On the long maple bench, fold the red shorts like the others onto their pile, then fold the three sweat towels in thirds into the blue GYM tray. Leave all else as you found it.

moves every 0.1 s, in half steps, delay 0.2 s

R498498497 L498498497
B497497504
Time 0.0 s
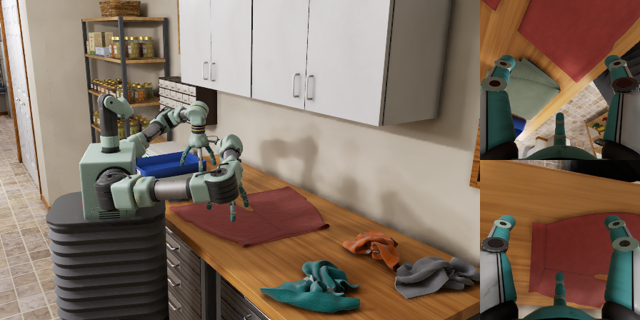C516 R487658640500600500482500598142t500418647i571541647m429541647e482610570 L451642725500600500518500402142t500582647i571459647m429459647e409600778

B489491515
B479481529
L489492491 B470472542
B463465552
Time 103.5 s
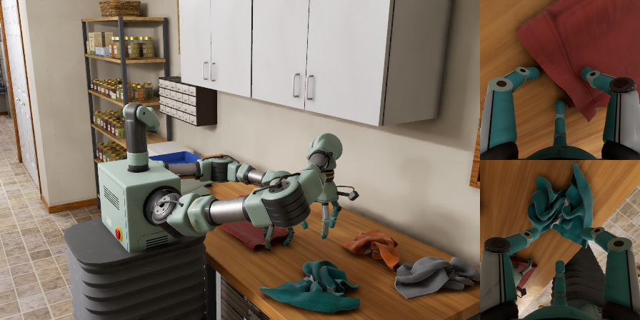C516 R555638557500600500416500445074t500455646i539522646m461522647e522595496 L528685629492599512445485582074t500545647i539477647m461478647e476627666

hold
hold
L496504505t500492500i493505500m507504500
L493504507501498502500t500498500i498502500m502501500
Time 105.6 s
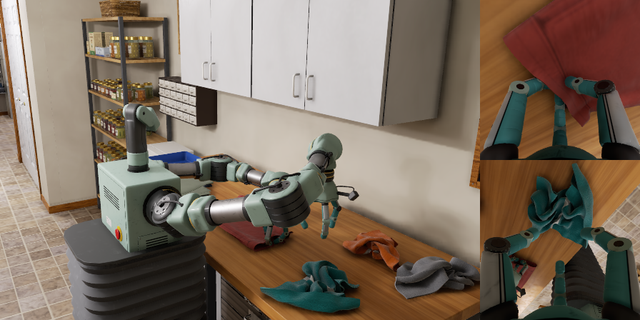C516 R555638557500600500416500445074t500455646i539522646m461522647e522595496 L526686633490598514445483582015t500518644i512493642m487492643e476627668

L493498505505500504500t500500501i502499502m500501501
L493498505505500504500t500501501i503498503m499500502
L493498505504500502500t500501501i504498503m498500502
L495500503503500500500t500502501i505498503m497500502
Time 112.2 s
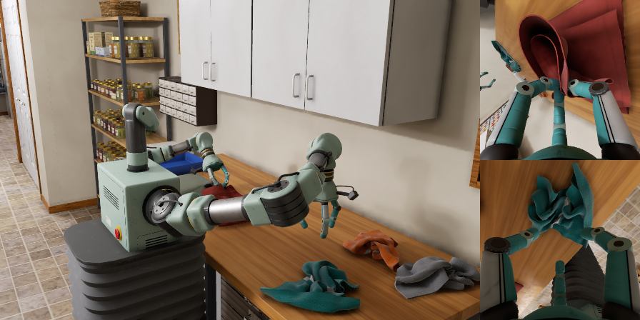C516 R555637557500600500416500445074t500455646i539522646m461522647e522595496 L476663716539571441461570559004t500512644i507496642m492494643e389637726

hold
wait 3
L499498496
hold
hold
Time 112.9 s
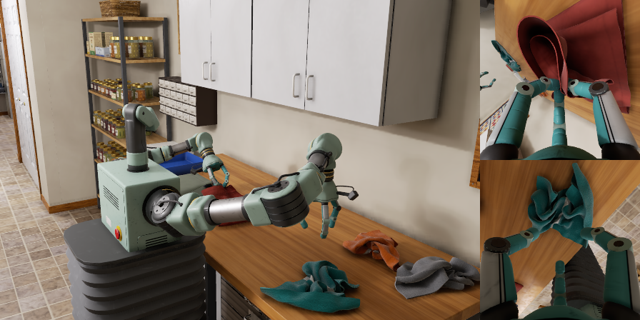C516 R555637557500600500416500445074t500455646i539522646m461522647e522595496 L476663716539571441461571559004t500512644i507496642m492494643e389637726

hold
hold
L495500503497500500500
L492504510496500498500
L487510519493500497500
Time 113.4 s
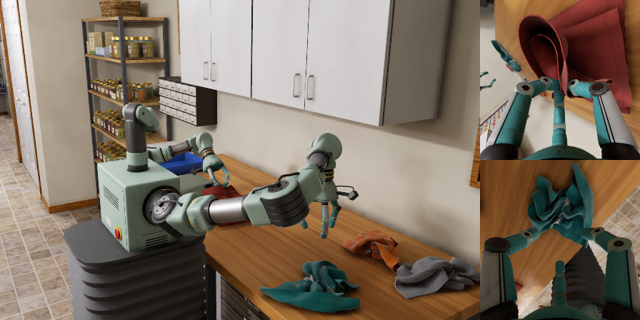C516 R555637557500600500416500445074t500455646i539522646m461522647e522595496 L476663716539571441461571559004t500512644i507496642m492494643e389637726

L483514524492500496500
L481518525492500496500
L481518525492500496500
L481518525492500496500
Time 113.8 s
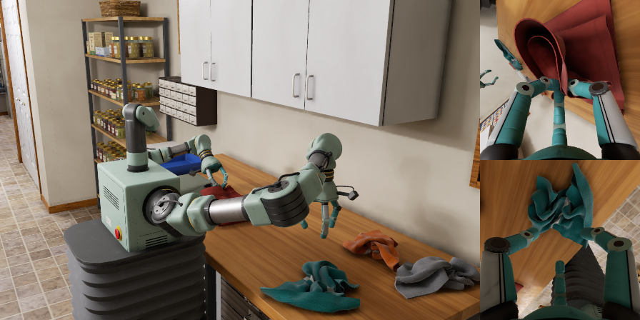C516 R555638557500600500416500445074t500455646i539522646m461522647e522595496 L474665720541567438463574556003t500512644i507496642m492494643e388638726

L482518527492500496500
L484518526493500493500
L483520524493500493500
L483520524492500496500
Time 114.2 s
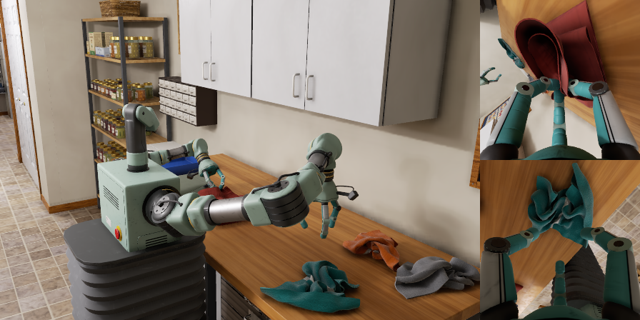C516 R555637557500600500416500445074t500455646i539522646m461522647e522595496 L471669725543563435465578552003t500512644i507496642m492494643e387640725

L483520524492500496500
L484520523491500494500
L484522523493500493500
L487518519494500495500
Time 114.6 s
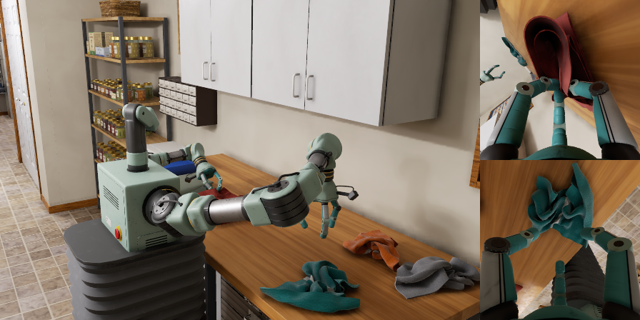C516 R555637557500600500416500445074t500455646i539522646m461522647e522595496 L469673729544558432468581548003t500512644i507496642m492494643e387641725

L489512512496500498500
L493506505
L496500501
hold
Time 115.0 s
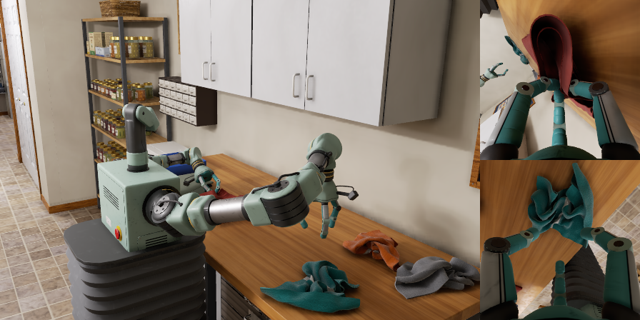C516 R555637557500600500416500445074t500455646i539522646m461522647e522595496 L466677733546553429471585544003t500512644i507496642m492494643e389643725

hold
L495500503
L491502509
L489502512
L491502511
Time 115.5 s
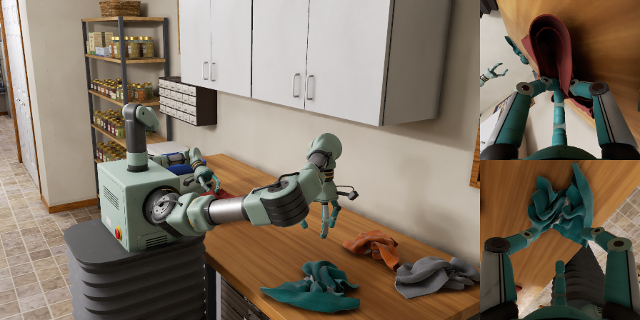C516 R555637557500600500416500445074t500455646i539522646m461522647e522595496 L466677734546553429470585544003t500512644i507496642m492494643e389643725

L493500507
hold
Lm524516480
hold
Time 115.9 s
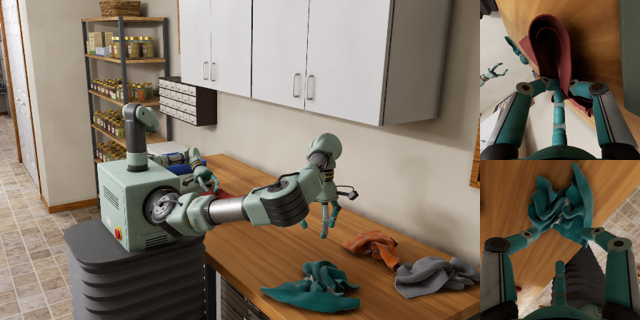C516 R555637557500600500416500445074t500455646i539522646m461522647e522595496 L465678736546553429470585544003t500511644i507496642m492494643e390642725

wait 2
L494502502t500482489i480512484m522514482
L492502506t500494496i492504495m509507493
L488502511t500510501i510494502m491497501
L485500517501500502500t500517503i517490505m483492503
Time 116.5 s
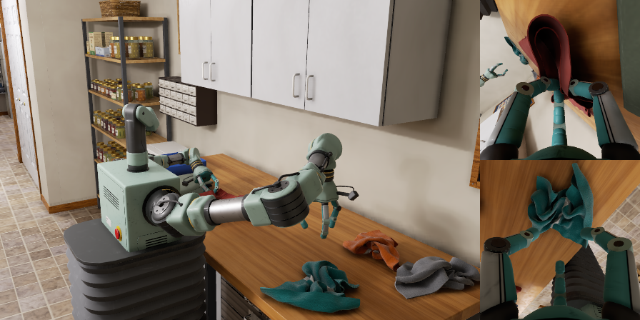C516 R555638557500600500416500445074t500455646i539522646m461522647e522595496 L465678736546553429471585544003t500511644i507496642m492494644e390642725

L483500521503498500500t500519503i519488505m481491503
L483498521504498502500t500517502i513492503m487493502
L482496520t500512501i505497501m495497501
L484492519504500502500i501500500
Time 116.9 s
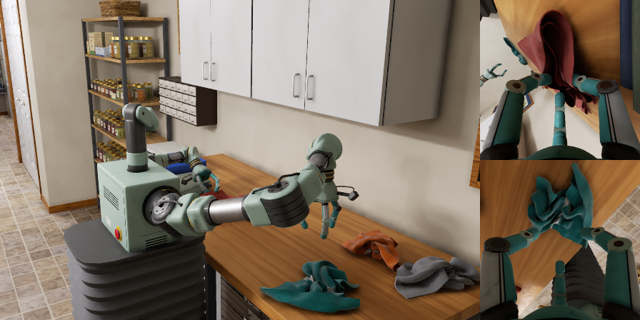C516 R555638557500600500416500445074t500455646i539522646m461522647e522595496 L463678739546555430470584546036t500527647i523487647m477487646e391641725

L485490517t500502500i498501500m501501500
L486488515504500502500t500491498i491506497m508505497
L486486512504500502500t500482494i482510492m517510492
L487486509505500504500t500478492i477513487m523513488
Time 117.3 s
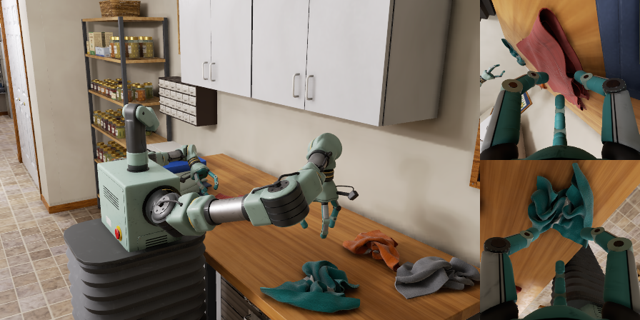C516 R555637557500600500416500445074t500455646i539522646m461522647e522595496 L460677743545557431469582547045t500534647i525486647m475486647e392639726

L489484508508500504500t500502501i507496502m494496502
L487484506512500506500
L489482505513500508500
L491480504513500508500t500505502
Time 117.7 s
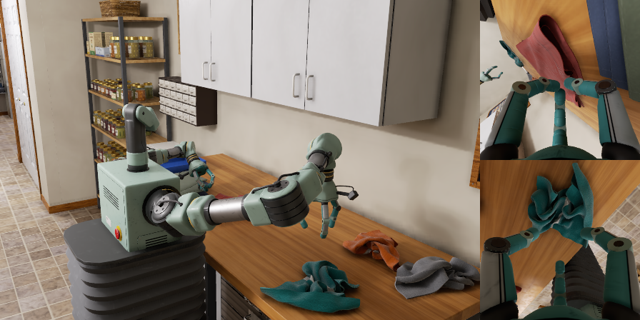C516 R555637557500600500416500445074t500455646i539522646m461522647e522595496 L458675745544560433467580550007t500516641i507496639m492495639e392636726

L491480504513500508500
L491478504513500508500m499500501
L490478502513500508500
L491476501513500508500
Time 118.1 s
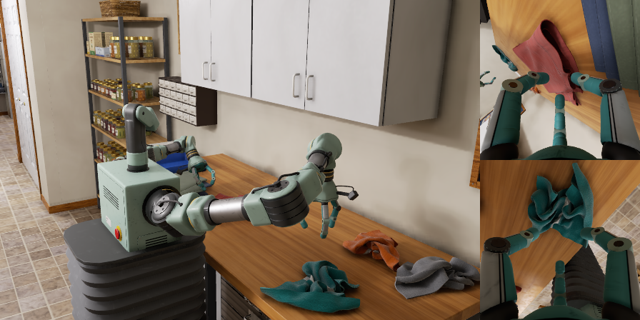C516 R555637557500600500416500445074t500455646i539522646m461522647e522595496 L456672747541568439462573557041t500529647i524486646m476486646e390633726

L490474502513500508500
L491472501513500508500
L490472500513500508500
L492472499513500508500
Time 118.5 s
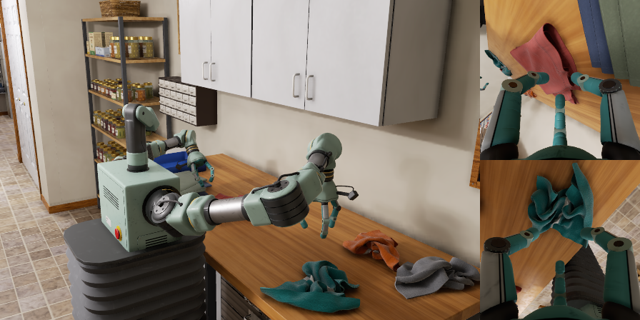C516 R555637557500600500416500445074t500455646i539522646m461522647e522595496 L455668748537574445459567562041t500529647i525486646m475486647e388630727

L493476497509500506500
L495480496506500505500
hold
hold
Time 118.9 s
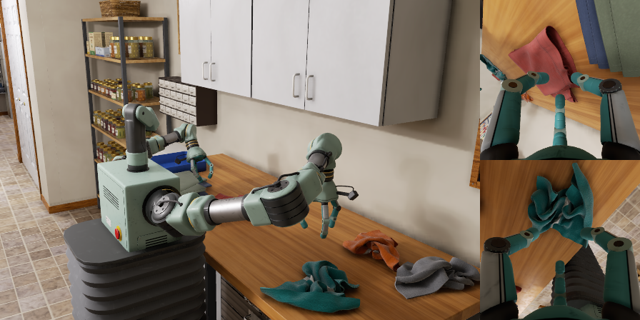C516 R555637557500600500416500445074t500455646i539522646m461522647e522595496 L453663749533581451456559567041t500529647i525486646m475486647e386626727

hold
hold
B500506500
B500515500
B500526500
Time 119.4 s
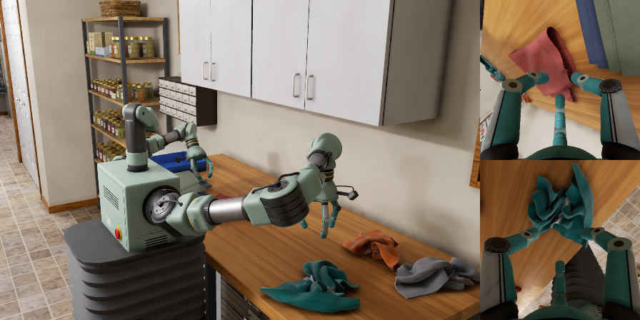C516 R555637557500600500416500445074t500455646i539522646m461522647e522595496 L453663749532581452455558568041t500529647i525486646m475486647e386626727

L491502509 B500536501
B500546501
B500553501
B500558500
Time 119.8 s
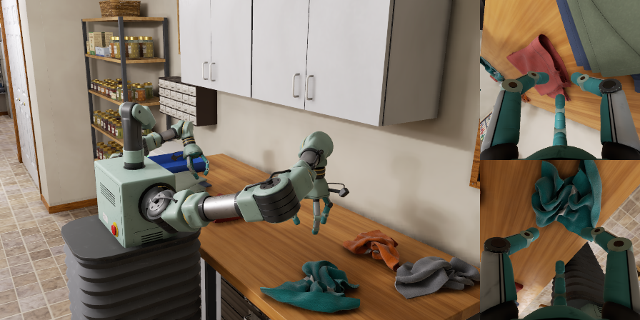C516 R549638567500600501416500445074t500455646i539522646m461522647e517595505 L446662759532582452455558568041t500529647i525486646m475486647e380626735

B501560501
B501561501
B500561501
B500559500
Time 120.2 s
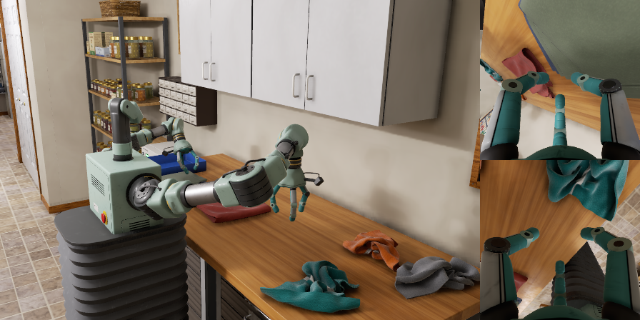C516 R535637589500600500416500445074t500455646i539522646m461522647e503595526 L432663781532581452455558568041t500529647i525486646m475486647e367626756

B500554501
B500547501
B500539501
B500529500
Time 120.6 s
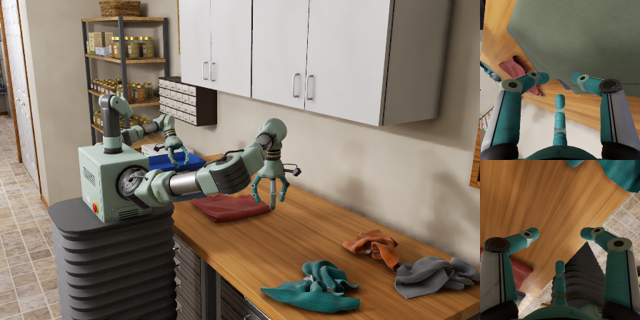C516 R522637609500600500417500445074t500455646i539522646m461522647e490595547 L419663800532581451455558567041t500529647i525486646m475486647e352626777

B500519500
hold
hold
hold
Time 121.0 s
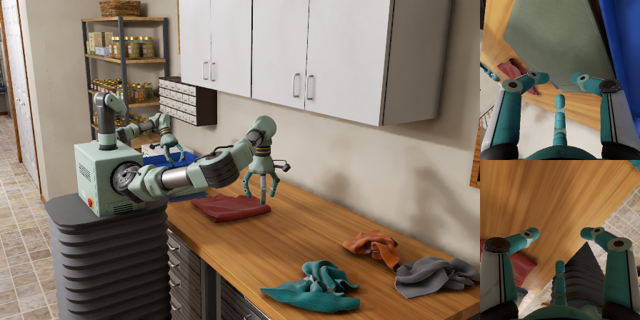C516 R515637620500600500417500445074t500455646i539522646m461522647e482595558 L411663812532581452454558567041t500529647i525486646m475486647e345626788

hold
hold
hold
hold
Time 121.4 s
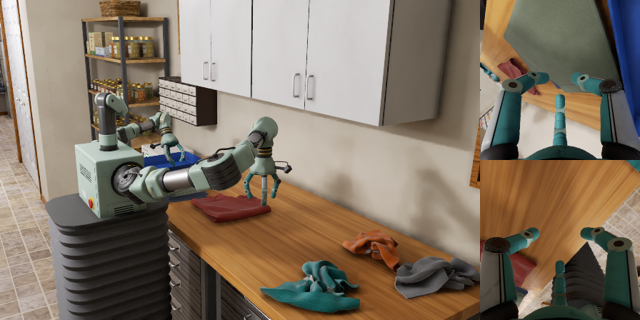C516 R516638619500600501417500445074t500455646i539522646m461522647e482595559 L412662810532582452454558568041t500529647i525486646m475486647e345626788

hold
hold
hold
L500502490505500504500t500507500i507496500m494496500
